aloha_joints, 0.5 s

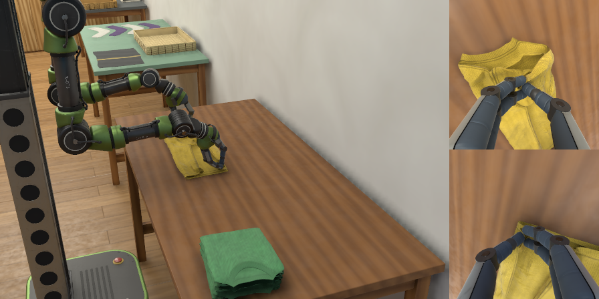R joints -1 -10 103 20 -36 148, 541 -191 34, 35 0 -94, -88 -34 -33, 0, tips 0 -7 146, 12 6 147, -12 5 147. L joints -11 -13 115 11 -47 157, 501 128 79, 31 0 -95, 84 -46 27, 0, tips 0 5 146, 12 -5 148, -12 -1 146. Torso joints 671. Base. Camera 62 -1770 876, 27 86 -43, 95 -31 -3
[-0.199, -0.220, 2.001, 0.196, -0.813, 2.742, 0.00, 0.000, 0.005, 0.146, 0.012, -0.005, 0.148, -0.012, -0.001, 0.146, -0.017, -0.168, 1.801, 0.356, -0.630, 2.590, 0.00, 0.000, -0.007, 0.146, 0.012, 0.006, 0.147, -0.012, 0.005, 0.147, 0.671, 0.000, 0.000, 0.000]

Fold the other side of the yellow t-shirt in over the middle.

[-0.255, -0.327, 1.994, 0.097, -0.629, 2.861, 0.00, 0.000, -0.011, 0.138, 0.012, 0.011, 0.141, -0.012, 0.008, 0.141, -0.021, -0.200, 1.799, 0.386, -0.557, 2.547, 0.00, 0.000, 0.010, 0.137, 0.012, -0.009, 0.140, -0.012, -0.008, 0.141, 0.671, 0.000, 0.000, 0.000]
